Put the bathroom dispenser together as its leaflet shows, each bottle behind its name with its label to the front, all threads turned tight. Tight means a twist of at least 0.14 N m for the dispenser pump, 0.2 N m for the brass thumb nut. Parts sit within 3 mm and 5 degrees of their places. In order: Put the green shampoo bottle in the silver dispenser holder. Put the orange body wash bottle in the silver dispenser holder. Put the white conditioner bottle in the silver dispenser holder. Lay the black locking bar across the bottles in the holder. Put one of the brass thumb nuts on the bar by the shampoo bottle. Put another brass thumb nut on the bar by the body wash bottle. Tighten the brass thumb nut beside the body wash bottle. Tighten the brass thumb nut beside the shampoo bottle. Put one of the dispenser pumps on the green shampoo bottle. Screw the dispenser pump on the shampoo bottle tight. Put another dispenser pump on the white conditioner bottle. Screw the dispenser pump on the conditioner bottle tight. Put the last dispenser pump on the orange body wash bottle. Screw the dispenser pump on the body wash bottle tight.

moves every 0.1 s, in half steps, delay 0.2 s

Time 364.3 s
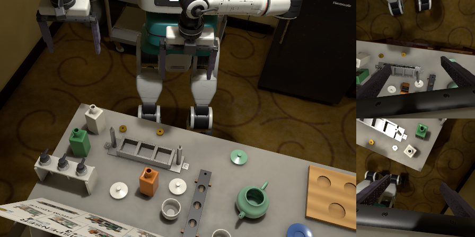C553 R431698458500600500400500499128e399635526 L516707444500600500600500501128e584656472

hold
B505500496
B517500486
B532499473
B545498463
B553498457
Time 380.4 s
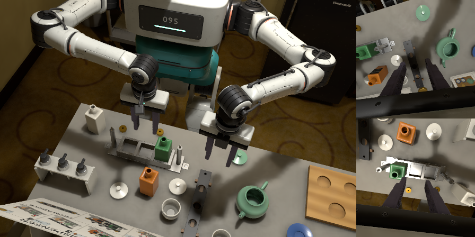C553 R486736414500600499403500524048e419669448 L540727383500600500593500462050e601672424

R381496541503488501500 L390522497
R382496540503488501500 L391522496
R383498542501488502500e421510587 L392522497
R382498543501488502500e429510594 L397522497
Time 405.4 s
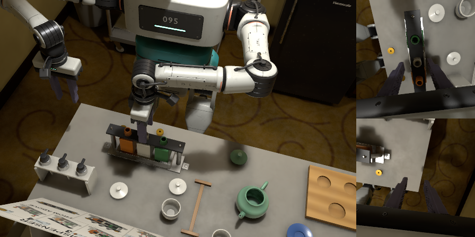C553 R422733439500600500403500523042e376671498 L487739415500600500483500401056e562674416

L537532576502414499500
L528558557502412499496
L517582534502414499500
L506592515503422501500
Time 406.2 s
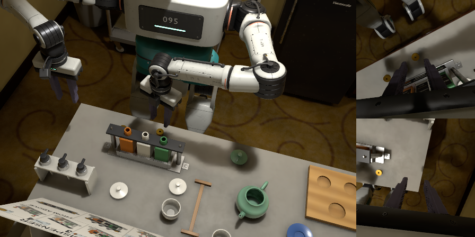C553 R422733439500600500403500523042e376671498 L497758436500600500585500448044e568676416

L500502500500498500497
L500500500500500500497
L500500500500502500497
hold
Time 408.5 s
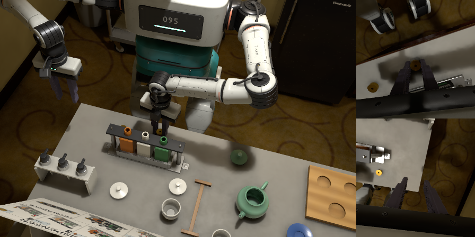C553 R422733439500600500403500523042e376671498 L497774436500600500590500457025e566686415

L500392500500432500500
L506386490500422500500
L515390473500412500500
L528410449502406499500
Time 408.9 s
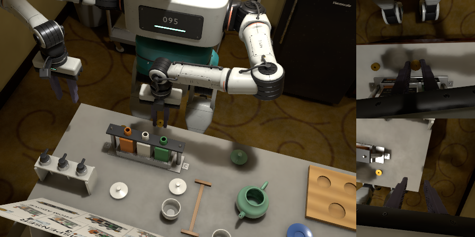C553 R422733439500600500403500523042e376671498 L497761436500600500599500485025e568676416

L543440422502406499500e555466515
L553470403500412500500e559482514
L556490396500420500500e553498511
L548508410499436498500e538510506
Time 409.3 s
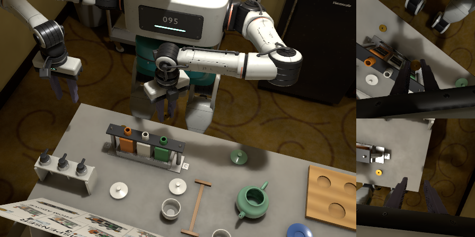C553 R422733439500600500403500523042e376671498 L503738426500600500582500557025e578665419

L533524437497456499500e522514501
L519528466497476499500e512510500
L508514486
hold
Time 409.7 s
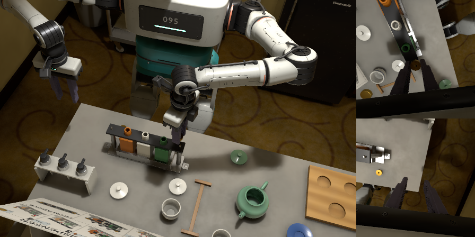C553 R422733439500600500403500523042e376671498 L513739407500600501545499589025e586667420

hold
L498500501500500500500
hold
L500504500
L500510500
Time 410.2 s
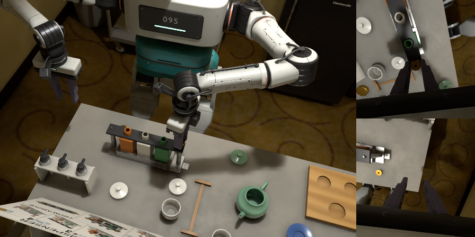C553 R422733439500600500403500523042e376671498 L514741405500600500542500591025e587667420

L500516500
L500518500
L500514500
hold
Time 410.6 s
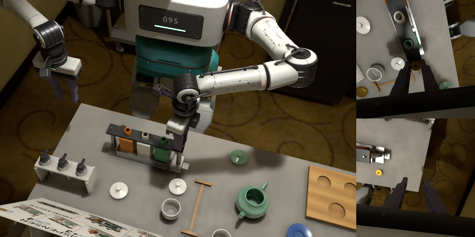C553 R422733439500600500403500523042e376671498 L514743405500600500542500591025e587668420

hold
R530504499500498500500
R564506498500496500500
R589508498500492500500
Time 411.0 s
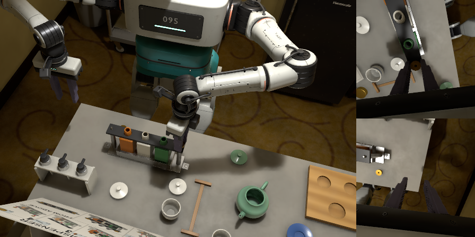C553 R423733439500600500403500523042e376671498 L514744405500600500542500591025e587669420

R601510499500492500500e538472430
R607514501500492500500e546474423
R604518500502492499500e552480422
R592540500501490497500e551492429
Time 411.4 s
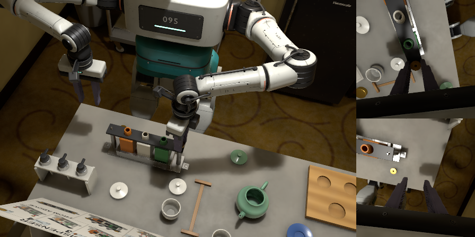C553 R443735439499600500402499518042e381667486 L514744405500600500542500591025e587669420

R578562499499490498500e545514435
R553584500499490498500e533530449
R528594500499490498500
R510582501499492498500
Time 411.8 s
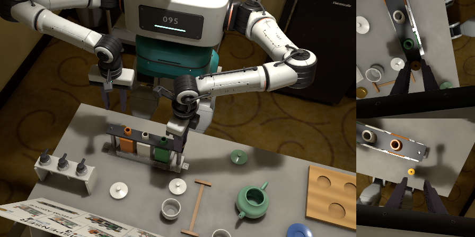C553 R462745439499600500401499511042e393665469 L514744405500600500542500591025e587669420

R503560501
R499532498499498498500
R499512498
hold
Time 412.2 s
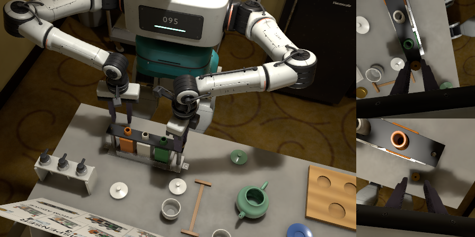C553 R464761439499600500400499506042e396673463 L514744405500600500542500591025e587669420

hold
R500526500
R500554500
R500562500
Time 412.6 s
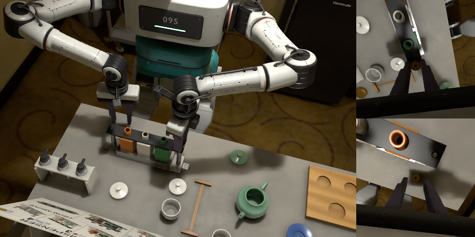C553 R464762439500600500400500506042e396674463 L514744405500600500542500591025e587669420

R500552500
R500532500
hold
R500500500
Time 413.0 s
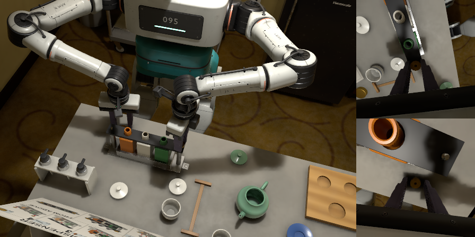C553 R464774439500600500400500506042e397681461 L514744405500600500542500591025e587669420

hold
R500500500500500500460
R500500500500500500460
R500500500500500500460
R500500500500500500468
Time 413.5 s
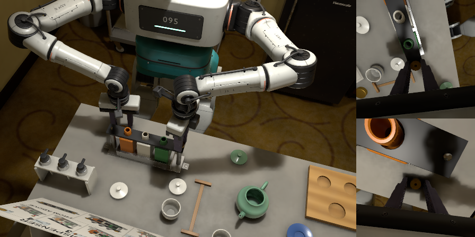C553 R464775439500600500400500506042e397682461 L514744405500600500542500591025e587669420

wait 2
R500494500
R499462498500496500500e499472505
R499428498500492500500
R500400500500488500500
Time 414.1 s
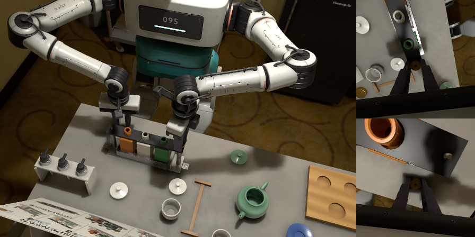C553 R464774439500600500400500506026e397681461 L514744405500600500542500591025e587669420

R499386498502486499500
R498382492503486501500
R494392478501484502500e502452515
R483424443501484502500e507466505
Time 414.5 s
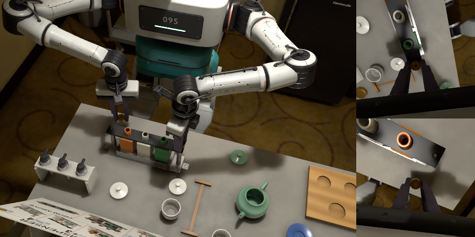C553 R464754439501600499400501498026e395671465 L514744405500600500542500591025e587669420

R475464413500484500500
R476504419500488500500
R483526447498494501500
R491522475498498501500
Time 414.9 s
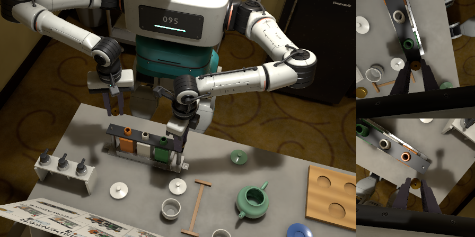C553 R461738430500600500401500487026e396664466 L514744405500600500542500591025e587669420

R497510490
hold
hold
R501508502
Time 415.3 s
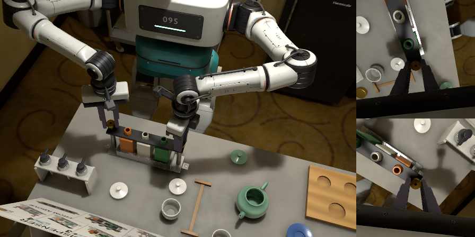C553 R458741420500600500401500483026e397667464 L514744405500600500542500591025e587669420

R501514502
R500518500
R500516500
R500510500
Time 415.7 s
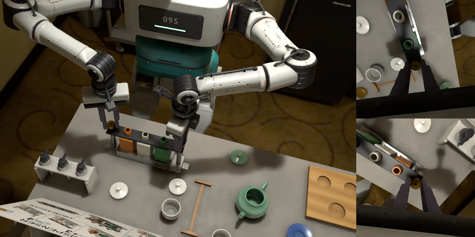C553 R458743421500600500401500483026e397668463 L514744405500600500542500591025e587669420

hold
hold
R500504500500550500500 L500504500500550500500
R500504500500598500500e504484502 L500504500500600500500
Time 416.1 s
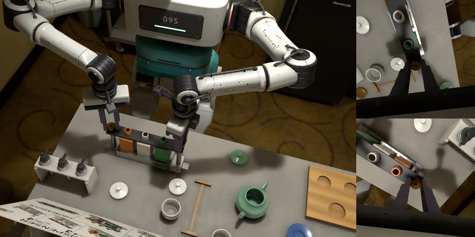C553 R458744420500600500401500483026e397669463 L514744405500600500542500591025e587669420

R500504500500618500500 L500504500500618500500e503512498
R500504500500620500500 L500502500500620500500
R500504500500620500500 L500502500500620500500
R500504500500620500500 L502502499500620500500e502510499
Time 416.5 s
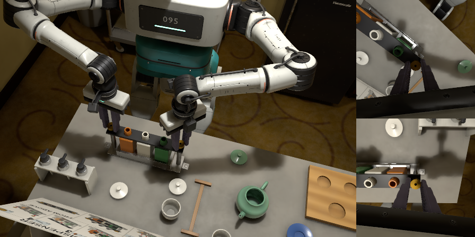C553 R458744420500600500413500549026e398666463 L514744405500600500590500543025e587671419

R500504500500622500500 L502502499500620500500
R500504500500622500500e505484501 L502502499500622500500
R498502501500620500500 L502502499502620499500
R498502501500620500500e506478503 L502502499502618499500e503508501
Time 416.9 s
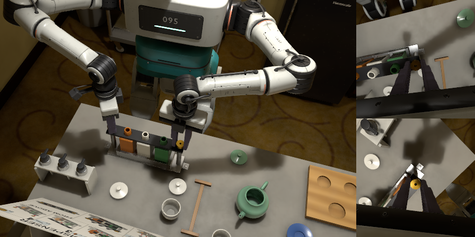C553 R458745420500600500484500599026e399664464 L514744405500600500590500456025e588674419

R498502501500620500500 L502502499500620500500
R498502501500620500500 L502502499500620500500
R498502501500620500500e509478504 L502502499500618500500e500506500
R498502501500620500500 L502502499500618500500
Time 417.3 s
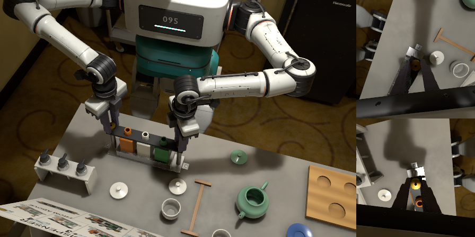C553 R458745420500600500567500574026e400659464 L514744405500600500522500402025e588676418

R498502501500620500500 L502502499500620500500
R498502501500620500500e514474504 L502502499500620500500e500506500
R498502501500620500500 L502502499500620500500
R498502501500618500500 L501500497500618500500
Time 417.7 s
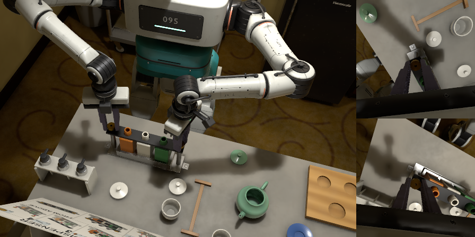C553 R458745420500600500600500493026e402655465 L514744405500600500437500422025e588678418

R498502501500618500500 L501500497500618500500
R498500501500620500500e521470504 L501500497498620501500e500504500
R498500501500620500500e514482504 L501500497498620501500
R500500500500616500500 L501500497500616500500
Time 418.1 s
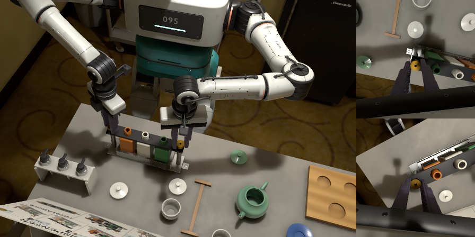C553 R458745420500600500557500418026e405650466 L514744405500600500400500500025e588680418

R500500500500598500500 L501500497500598500500
R500500500500574500500 L501500497498574501500e500500500
R500500500500542500500 L499500498498540501500
L499500498500514500500
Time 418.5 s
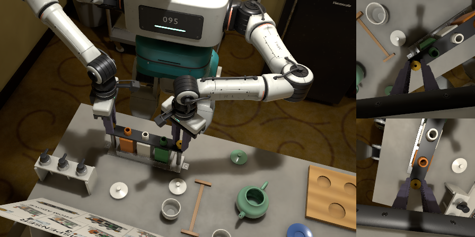C553 R458745420500600500482500402026e408645467 L514744405500600500429500571025e587681418

L499500498500502500500
hold
R500500500500500500512 L501500497500498500513
hold
hold
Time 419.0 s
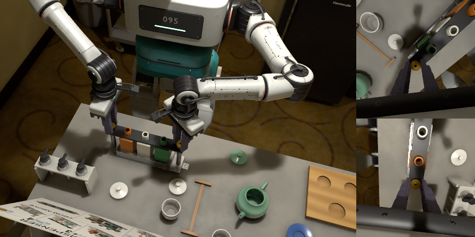C553 R458745420500600500470500404026e409644467 L514744405500600500438500579025e587680418

hold
hold
hold
R500500500500492500500 L498500501500492500500
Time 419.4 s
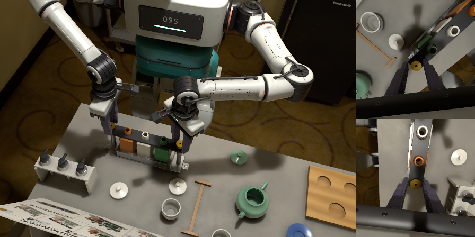C553 R458745420500600500470500404038e409644467 L514744405500600500438500578038e587680418

R500500500500450500500 L499500503500450500500
R500500500500406500500 L501500502500406500500
R500500500500384500500 L500500500500386500500e501488502
R500500500500380500500 L500500500500382500500
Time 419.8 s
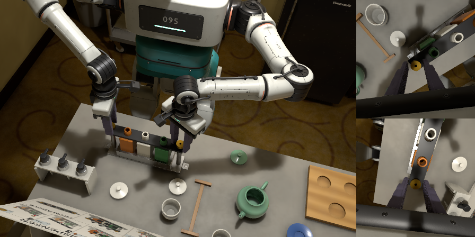C553 R458745420500600500496500400038e408645467 L514744405500600500420500560038e587680418

R500500500500382500500 L500500500500380500500
R500502500500382500500 L500500500500380500500
R500502500500380500500 L500500500499382498500e498488501
R500500500500380500500 L500500500499382498500
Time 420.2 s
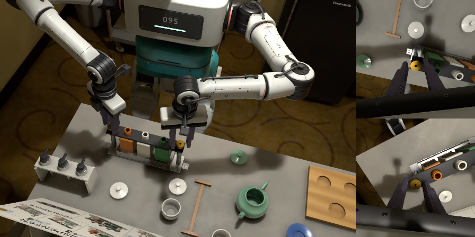C553 R458744420500600500567500426038e404652466 L514744405500600500401500487038e588679418

R500500500500382500500e491518496 L500500500500380500500
R500500500500382500500 L500500500500380500500
R500500500500380500500 L500500500500382500500
R500502500500380500500 L500500500500382500500e501490502
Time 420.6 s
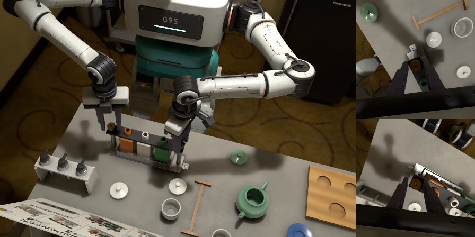C553 R458745420500600500600500506038e401657465 L514744405500600500448500414038e588677418

R500500500500382500500 L500500500500380500500
R500500500500382500500e496514498 L500500500500380500500
R500500500500380500500 L500500500500382500500
R500500500500380500500 L500500500500382500500e499484503
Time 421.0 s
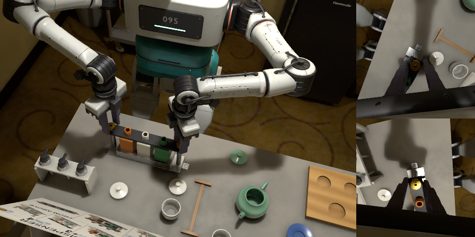C553 R458745420500600500548500588038e399662464 L514744405500600500545500411038e588675418

R500500500500382500500 L500500500500380500500
R500500500500382500500e498514497 L500498500500380500500
R500500500500380500500 L500500500500382500500
R500500500501380502500 L500500500500382500500
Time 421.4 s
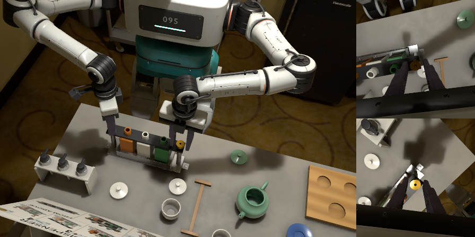C553 R458745420500600500472500596038e398666464 L514744405500600500595500468038e587673419

R500500500501382502500e500510496 L500500500500380500500e499488503
R502500499500386500500 L500500500500384500500
R500500500500402500500 L500500500498402501500
R498502501500426500462 L500500500498426501462e502490503
